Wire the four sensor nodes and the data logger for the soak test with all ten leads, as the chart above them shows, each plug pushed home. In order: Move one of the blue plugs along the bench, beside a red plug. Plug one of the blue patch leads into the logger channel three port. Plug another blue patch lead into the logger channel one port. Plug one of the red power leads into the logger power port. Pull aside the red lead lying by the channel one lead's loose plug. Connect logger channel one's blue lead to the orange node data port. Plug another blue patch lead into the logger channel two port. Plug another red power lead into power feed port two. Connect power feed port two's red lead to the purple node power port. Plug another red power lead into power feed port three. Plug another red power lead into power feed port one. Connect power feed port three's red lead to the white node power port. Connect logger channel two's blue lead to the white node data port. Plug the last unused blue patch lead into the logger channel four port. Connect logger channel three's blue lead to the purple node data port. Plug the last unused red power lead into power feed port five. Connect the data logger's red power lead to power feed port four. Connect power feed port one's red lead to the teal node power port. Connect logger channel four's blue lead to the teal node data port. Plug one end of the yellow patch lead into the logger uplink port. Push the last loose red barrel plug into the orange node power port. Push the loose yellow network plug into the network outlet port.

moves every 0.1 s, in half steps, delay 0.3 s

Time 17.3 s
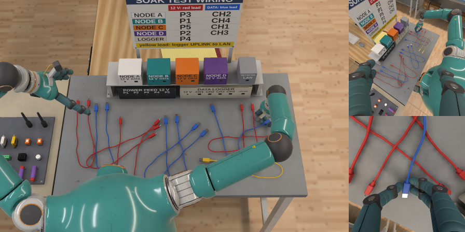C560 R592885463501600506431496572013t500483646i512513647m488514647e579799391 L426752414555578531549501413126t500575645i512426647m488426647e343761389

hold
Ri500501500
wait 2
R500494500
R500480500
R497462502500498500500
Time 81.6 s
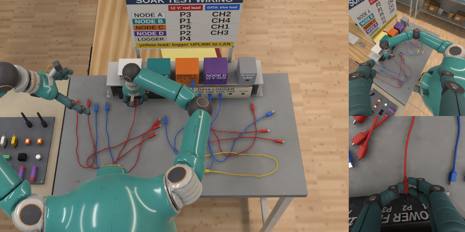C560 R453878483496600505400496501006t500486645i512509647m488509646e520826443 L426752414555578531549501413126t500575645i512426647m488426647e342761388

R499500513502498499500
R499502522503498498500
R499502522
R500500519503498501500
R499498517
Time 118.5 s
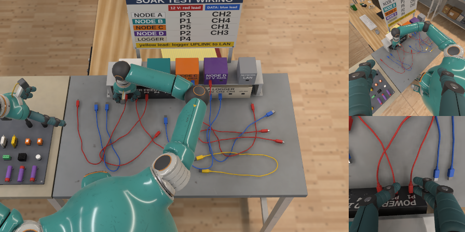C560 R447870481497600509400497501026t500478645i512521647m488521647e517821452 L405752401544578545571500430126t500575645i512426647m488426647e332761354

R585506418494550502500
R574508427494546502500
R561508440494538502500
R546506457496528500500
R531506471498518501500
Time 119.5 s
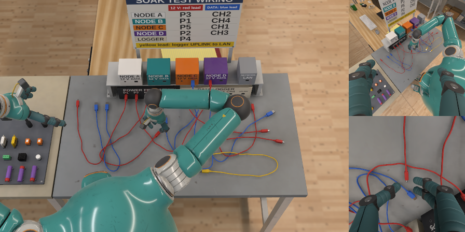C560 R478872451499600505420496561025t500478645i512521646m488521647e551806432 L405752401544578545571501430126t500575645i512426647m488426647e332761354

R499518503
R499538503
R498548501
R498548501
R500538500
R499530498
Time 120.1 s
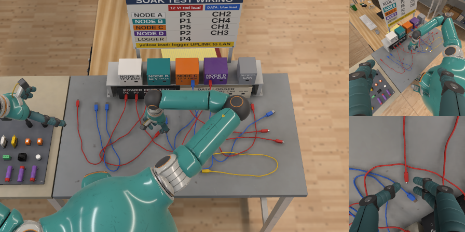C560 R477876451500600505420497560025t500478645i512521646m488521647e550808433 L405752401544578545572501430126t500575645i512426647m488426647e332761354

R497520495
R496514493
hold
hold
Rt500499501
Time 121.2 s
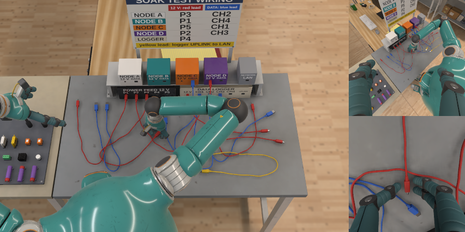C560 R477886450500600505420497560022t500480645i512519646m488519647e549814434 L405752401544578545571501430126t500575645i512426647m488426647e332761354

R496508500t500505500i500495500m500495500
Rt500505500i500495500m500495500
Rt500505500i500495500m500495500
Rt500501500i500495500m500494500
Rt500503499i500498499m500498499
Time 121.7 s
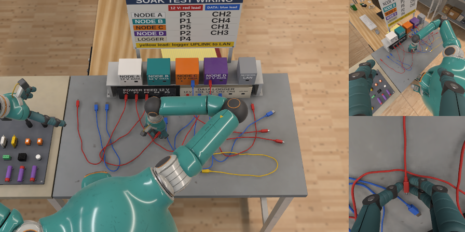C560 R477886450500600505420497560011t500483646i512512647m488512647e549814434 L405752401544578545572501430126t500575645i512426647m488426647e332761354

Rt500509496i500495497m500495497
Rt500514494i500492495m500492495
Rt500515494i500491496m500491496
Rm500491496
hold
hold
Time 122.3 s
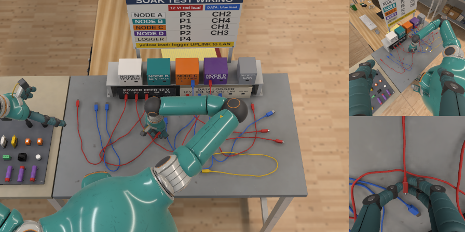C560 R477886450500600505420497560007t500484645i512509646m488509646e549815434 L405752401544578545572501430126t500575645i512426647m488426647e332761354

R499488503t500520491i500486494m500486494
R502474506t500525488i500482491m500482491
R511472517m500481491
R523482528i500481491
R529490538
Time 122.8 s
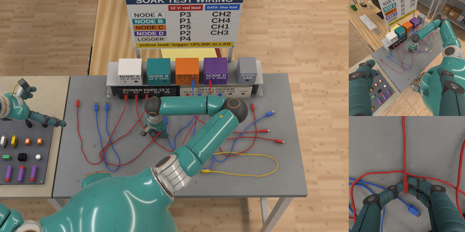C560 R477885450500600505420497560006t500486645i512509646m488509646e549814434 L405752401544578545572501430126t500575645i512426647m488426647e332761354

R529492543
R522476531
R512458516
R504454507
R501462502
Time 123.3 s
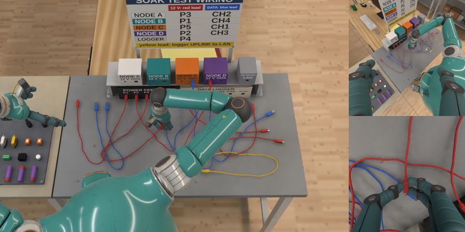C560 R483880458499600505420497560006t500486644i512510646m488509646e552808431 L405752401544578545571501430126t500575645i512426647m488426647e332761354

R500478500
hold
hold
R500500500
hold
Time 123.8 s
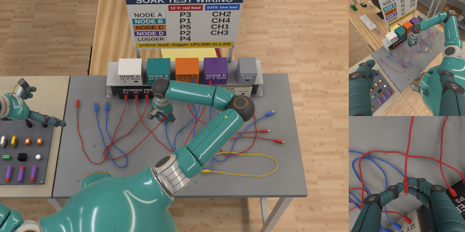C560 R484870460499600505420496560006t500486644i512510646m488509646e553802429 L405752401544578545571501430126t500575645i512426647m488426647e332761354

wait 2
R484490505500492500500
R465478512500482500500
R446466520500474500500
R431458525500468500500e443530552
R417448529500460500500
R407440533500454500500
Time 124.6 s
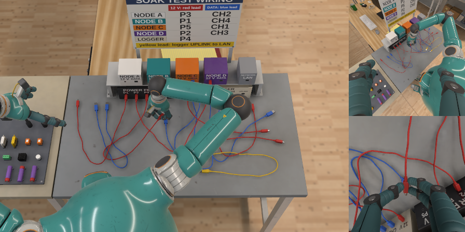C560 R479867462499600505415497553006t500486644i512510646m488509646e551805432 L405752401544578545572501430126t500575645i512426647m488426647e332761354

R405440534500452500500
R410444533500456500500
R425456531500464500500e422480530
R442472532500472500500e441474519
R461496539503480501500e458490512
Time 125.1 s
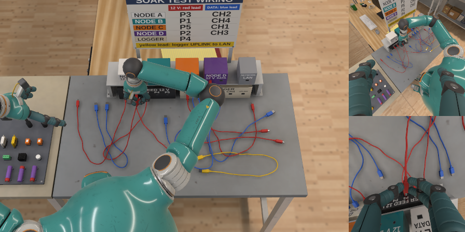C560 R456852471497600503401497515006t500486644i512510646m488509646e530812448 L405752401544578545572501430126t500575645i512426647m488426647e332761354

R477522543503490501500
R490528540501496502500
R498522530
R502514515
hold
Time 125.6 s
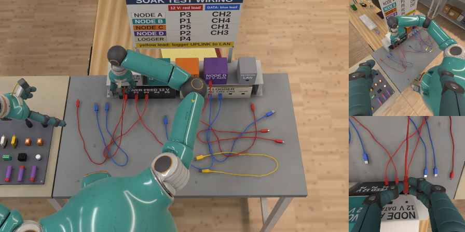C560 R444850481497600503400497496006t500486644i512510646m488509646e514810454 L405753401544578545572500430126t500575645i512426647m488426647e332761354

hold
hold
hold
R499502510
R499504522
R498504523
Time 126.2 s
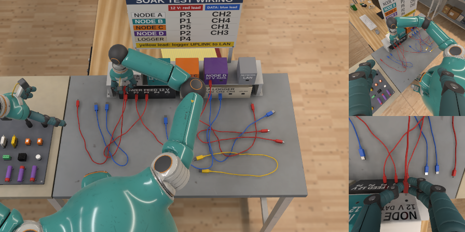C560 R444852484496600503400496495006t500486644i512510646m488509646e513811454 L405752401544578545572501430126t500575645i512426647m488426647e332761354

R498502520500498500500
R499500517
R500500514
R501500516
R500500519
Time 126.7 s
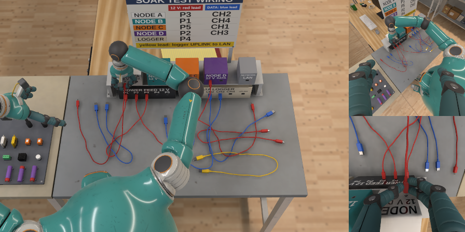C560 R444853489496600502400496495006t500486644i512510646m488509646e511811454 L405752401544578545572501430126t500575645i512426647m488426647e332761354

R499500522
R499500522
R500500519
hold
hold
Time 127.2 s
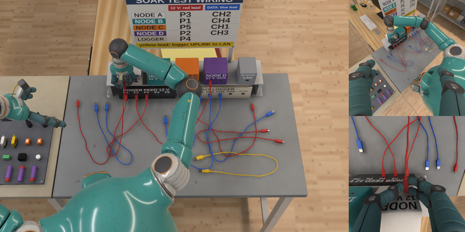C560 R444853491496600502400496494006t500486644i512510646m488509646e510811455 L405752401544578545571501430126t500575645i512426647m488426647e332761354

R500500512t500513495i500490496m500490496
R502498506t500501500i500499500m500499500
R501496502t500499500i500501500m500501500
R500492500t500498500i500503500m500503500
R501480494t500497499i500503499m500504499
R501466487t500493499i500508499m500510499
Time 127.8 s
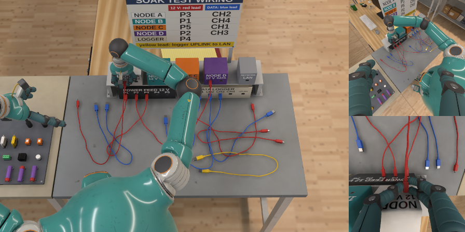C560 R444852491496600502400496494008t500485645i512511647m488510647e510811455 L405752401544578545572501430126t500575645i512426647m488426647e332761354

R509464477t500494500i500508500m500510500
R524470471499502498500t500498501m500507501
R549482465t500500501
R568498462500502500500
R571508467
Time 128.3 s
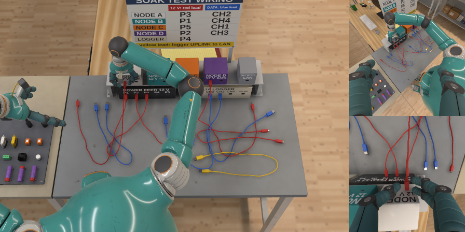C560 R445846487496600503400496495024t500478645i512519646m488519646e511809454 L405752401544578545572501430126t500575645i512426647m488426647e332761354

R558512473
R538514481
R528518487497502499500
R532528487
R545542481500502500500e550494471
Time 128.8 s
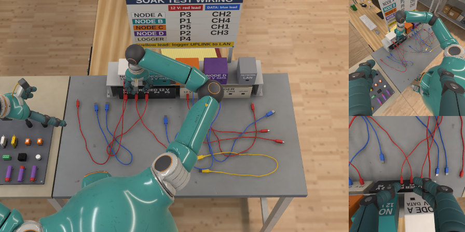C560 R461846478496600504400497496025t500479645i512520646m488521647e528807448 L405752401544578545571501430126t500575645i512426647m488426647e332761354

R557560474e566492458
R567574467500502500500e566486451
R565574468e561482450
R559564474500502500500e548480456
R544550479e532486468
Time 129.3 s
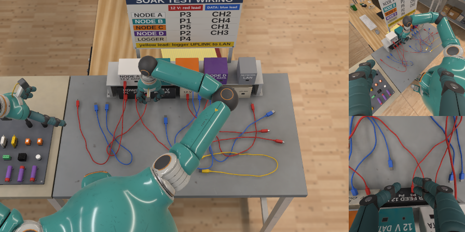C560 R473858473497600503400497498025t500479645i512520646m488521647e541806441 L405752401544578545571500430126t500575645i512426647m488426647e332761354

R531534485e519488478
R516514495e511494488
hold
hold
hold
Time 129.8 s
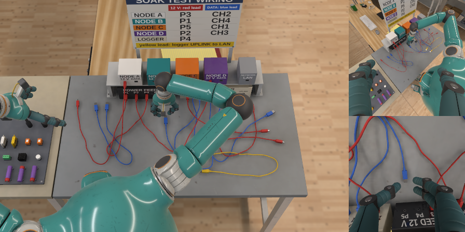C560 R485872467497600504400497499025t500479645i512520646m488521647e552802430 L405752401544578545571501430126t500575645i512426647m488426647e332760353

hold
hold
hold
R500520496500498500500
R502542492501496502500
R503554493501494502500
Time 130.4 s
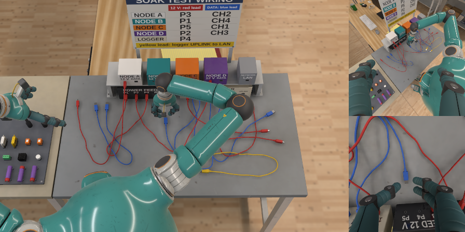C560 R485872467497600503400497499025t500479645i512520646m488521647e552802430 L405752401544578545571501430126t500575645i512426647m488426647e332761354

R501556494
R501546497500498500500
R499532498
R500516500
hold
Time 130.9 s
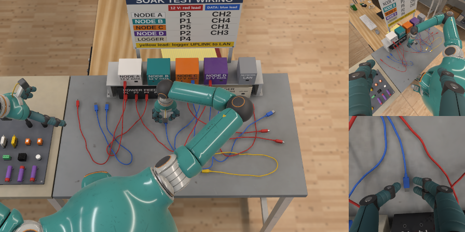C560 R486883466496600504400496496025t500479645i512520646m488521647e552806431 L405752401544578545572501430126t500575645i512426647m488426647e332761354

Rt500499501m500499500
hold
Rt500498501
hold
hold
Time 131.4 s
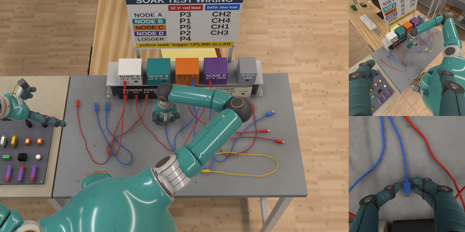C560 R486886466497600504400497495024t500480645i512520646m488521647e552808431 L405752401544578545571501430126t500575645i512426647m488426647e332761354

Rt500503501i500496500m500494499
Rm500494500
Ri500496500m500494500
Rt500504500i500496500m500495500
Rt500504500i500496500m500494499
Rt500504500i500496500m500494499
Rt500504500i500496500m500495500
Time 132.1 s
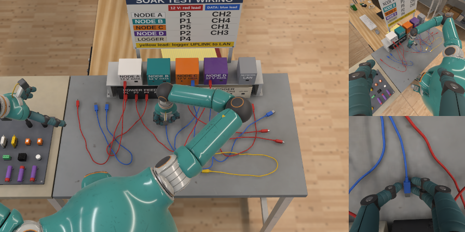C560 R486886466497600504400497495018t500481645i512517646m488515647e552808431 L405752401544578545572501430126t500575645i512426647m488426647e332761354

Rt500499500i500496500m500501500
Ri500495500m500501500
Ri500495500
Rt500503499i500499499m500497499
Rt500509498i500497498m500493498
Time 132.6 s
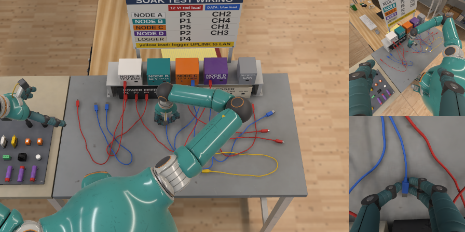C560 R486886466497600504400498495013t500481645i512512647m488510647e552808431 L405752401544578545572501430126t500575645i512426647m488426647e332761354

Rt500515495i500493496m500490496
Ri500492496m500491496
Ri500492497m500491496
hold
hold
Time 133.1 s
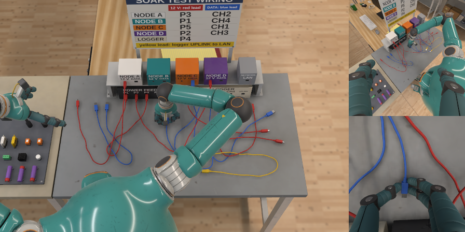C560 R486886466497600504400497495010t500482644i512509646m488508646e552808431 L405752401544578545571501430126t500575645i512426647m488426647e332761354

R497484499t500518492i500488494m500486493
R497460499t500523489i500484492m500482491
R497436502t500521491i500485493m500484492
R493432500t500516493i500489495m500487494
R489446502
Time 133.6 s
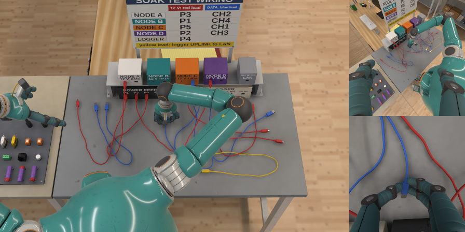C560 R486884466496600504400497495008t500483644i512508645m488508646e552807431 L405752401544578545572501430126t500575645i512426647m488426647e332761354

R484462505500498500500
R474464507500496500500
R463458509500496500500
R455454512500496500500
R454454513500496500500
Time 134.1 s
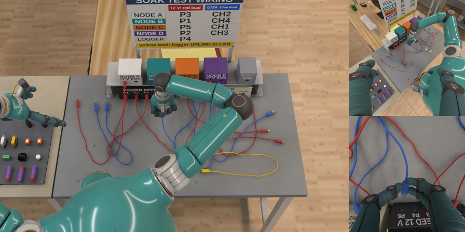C560 R483869466496600504400496494007t500484644i512508645m488508646e552802430 L405752401544578545571501430126t500575645i512426647m488426647e332761354

R463464509500496500500
R471474506
R465468508500496500500
R455460512501494502500
R449458513501494502500e453498530
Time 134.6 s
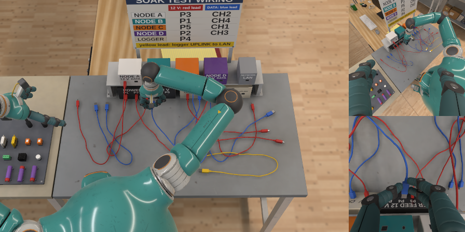C560 R472858469496600504401496491007t500484644i512508645m488508646e544806438 L405752401544578545572501430126t500575645i512426647m488426647e332761354

R451460512500496500500
R460472511500496500500
R470486512
R477506527501498502500
R481522541
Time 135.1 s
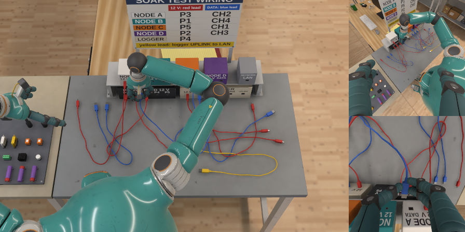C560 R460847472495600504401495486007t500484644i512508645m488508646e533806446 L405752401544578545572501430126t500575645i512426647m488426647e332761354

R489532542
R495528534
R500518519502500499500
hold
hold
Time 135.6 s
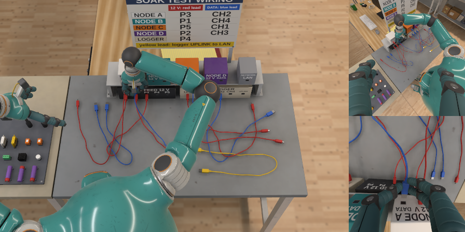C560 R455851481494600504401495485007t500484644i512508645m488508646e526809450 L405752401544578545572501430126t500575645i512426647m488426647e332761354

hold
hold
R501502513498496501500
R502502525496492505500
R501502523
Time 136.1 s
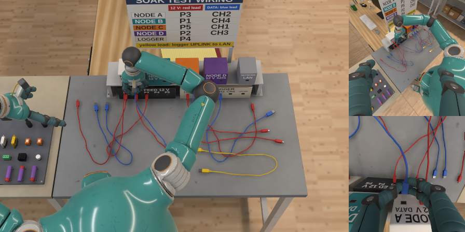C560 R455852482494600504401495485007t500484644i512508645m488508646e525810450 L405752401544578545572501430126t500575645i512426647m488426647e332761354

R500502519
R499500517
R499500517
R500500519t500517493i500487495m500486494
R501500521t500519491i500485493m500484492
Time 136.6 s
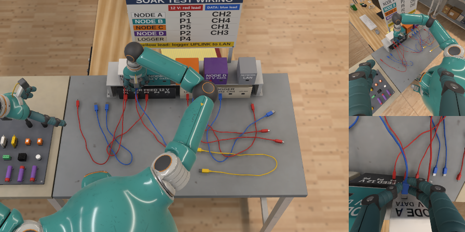C560 R455853487492600502402493481008t500484644i512508645m488509646e524811450 L405752401544578545572501430126t500575645i512426647m488426647e332761354

R501500521t500522490i500483492m500482491
R501500523t500523489i500482491m500481490
R501502521
hold
hold
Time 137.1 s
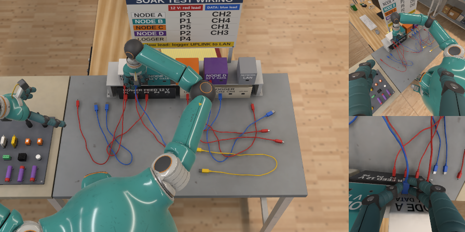C560 R455853490492600502402493481007t500485644i512509646m488509646e522811451 L405752401544578545572501430126t500575645i512426647m488426647e332761354

hold
R500500512t500522489
R502500506t500516493i500489494m500488494
R501498502t500504499i500501499m500501499
R499494498t500495501i500510501m500510500
R500482496t500493501i500511501m500511500
R498470489t500493501i500511501m500510500
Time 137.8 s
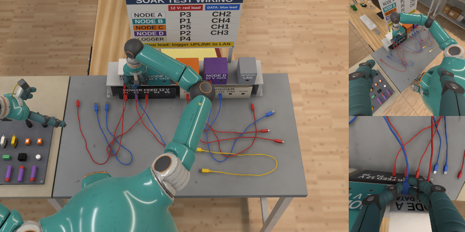C560 R455853490492600502402493481007t500485644i512509646m488509646e522811451 L405752401544578545572501430126t500575645i512426647m488426647e332761354

R494466483t500496501i500505500m500505500
R482466478t500499500i500501500m500501500
R455476481499500498500t500501500
R429490488
R415500492501500497500
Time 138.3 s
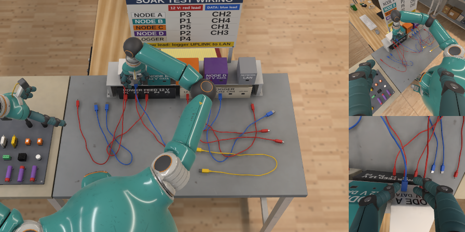C560 R455847488492600503402493481027t500478645i512521647m488521646e522809451 L405752401544578545572501430126t500575645i512426647m488426647e332761354

R413504493e422496516
R427504494502500499500
R446504496
R461508498
R468516499
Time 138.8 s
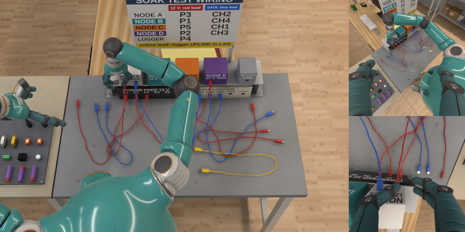C560 R436845485494600502402494481025t500478645i512521646m488521646e506808456 L405752401544578545572501430126t500575645i512426647m488426647e332761354

R466530498502500499500
R463542497
R470536498
R477530498
R477534498
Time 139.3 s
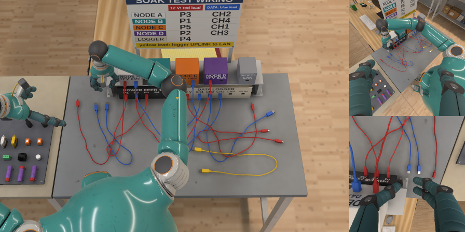C560 R424848485495600503402495481025t500478645i512521646m488521646e495810457 L405752401544578545572501430126t500575645i512426647m488426647e332761354

R470548498
R461560498502502499500
R457566496
R465556496
R477540498
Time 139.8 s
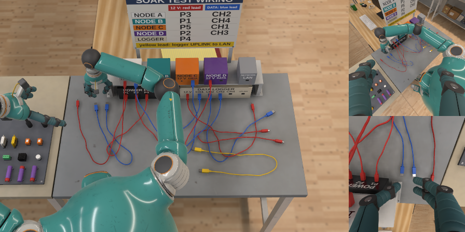C560 R417859484495600504402496481025t500478645i512521646m488521646e488815456 L405752401544578545572501430126t500575645i512426647m488426647e332761354

R490520499
hold
R500500500
hold
hold
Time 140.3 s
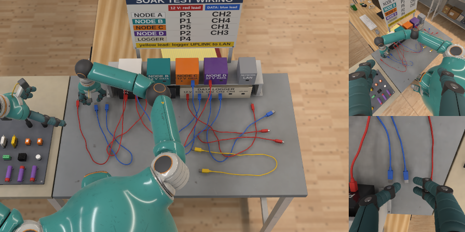C560 R409872484496600504402496482025t500478645i512521646m488521646e481822455 L405752401544578545572501430126t500575645i512426647m488426647e332761354

hold
R501520497500498500500
R503540493500496500500
R502552492500496500500
R501554494500496500500
R501546497
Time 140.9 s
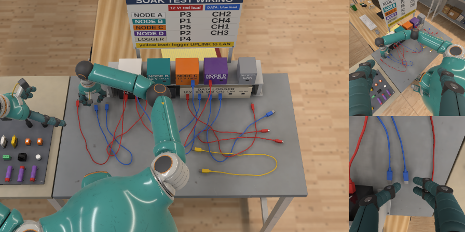C560 R409875483496600504402496481025t500478645i512521646m488521646e481822455 L405752401544578545572501430126t500575645i512426647m488426647e332761354

R500530500e501508497
R500516500
hold
hold
Rt500499501
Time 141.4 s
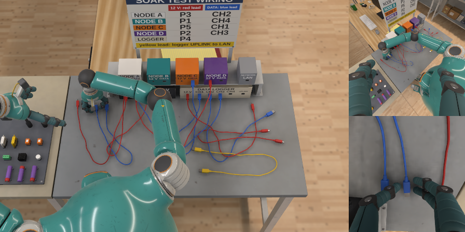C560 R409886482496600504402497479025t500479645i512521646m488521646e482828454 L405752401544578545571501430126t500575645i512426647m488426647e332761354

Rt500502501i500496500m500497500
Rt500503501i500495500m500496501
Rt500504500i500495500
Rt500504500i500495500m500495500
Rt500505500i500495500m500494500
